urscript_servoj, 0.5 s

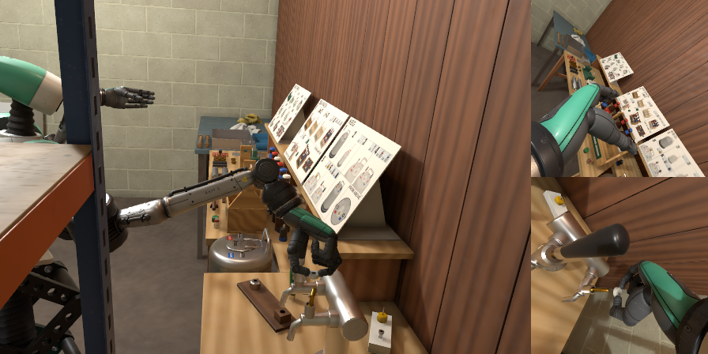R joints 106 92 -79 70 49 -76 3, 379 -793 1068, -32 -40 -86, 79 -61 -1, 7, tips 18 30 106, 18 59 107, 6 44 67, -10 41 60, -21 41 54. L joints 62 49 -17 144 32 -87 134, 475 147 1277, 72 -69 -8, -69 -72 2, 96, tips 15 12 123, 21 -106 124, 4 -106 125, -13 -107 122, -28 -104 102. Torso joints 224. Base. Camera -160 -1253 1494, 62 72 -31, 77 -64 6
servoj([1.8544, 1.6033, -1.3757, 1.2279, 0.8514, -1.3280, 0.0524]) # right
rq_move(236) # right
set_thumb([0.018, 0.030, 0.106]) # right
set_index([0.018, 0.059, 0.107]) # right
set_middle([0.006, 0.044, 0.067]) # right
set_ring([-0.010, 0.041, 0.060]) # right
set_little([-0.021, 0.041, 0.054]) # right
servoj([1.0875, 0.8596, -0.3033, 2.5082, 0.5571, -1.5177, 2.3445]) # left
rq_move(0) # left
set_thumb([0.015, 0.012, 0.123]) # left
set_index([0.021, -0.106, 0.124]) # left
set_middle([0.004, -0.106, 0.125]) # left
set_ring([-0.013, -0.107, 0.122]) # left
set_little([-0.028, -0.104, 0.102]) # left
set_torso([0.224])
set_base([0.000, 0.000, 0.0000])

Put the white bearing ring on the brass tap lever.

servoj([1.8354, 1.6016, -1.3885, 1.2114, 0.8603, -1.2954, 0.0611]) # right
rq_move(241) # right
set_thumb([0.017, 0.030, 0.106]) # right
set_index([0.019, 0.057, 0.106]) # right
set_middle([0.006, 0.044, 0.068]) # right
set_base([0.000, 0.000, -0.0001])
